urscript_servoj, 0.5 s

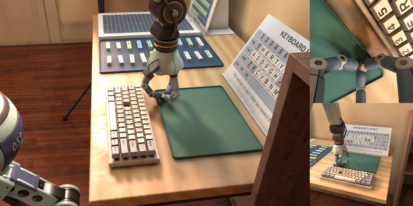R joints -12 29 111 -4 30 -100, 425 95 12, 0 0 -100, -44 90 0, 15, tips 0 -15 131, 14 6 132, -15 7 133. Torso joints 211. Base. Camera 325 -637 480, 8 83 -55, 100 -9 1
servoj([-0.2057, 0.5018, 1.9371, -0.0769, 0.5280, -1.7521])
rq_move(229)
set_thumb([0.000, -0.015, 0.131])
set_index([0.014, 0.006, 0.132])
set_middle([-0.015, 0.007, 0.133])
set_torso([0.211])
set_base([0.000, 0.000, 0.0000])

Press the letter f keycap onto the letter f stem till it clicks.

servoj([-0.1981, 0.4126, 1.9711, -0.0573, 0.5857, -1.6056])
rq_move(254)
set_thumb([0.000, -0.015, 0.132])
set_index([0.010, 0.005, 0.130])
set_middle([-0.011, 0.006, 0.131])
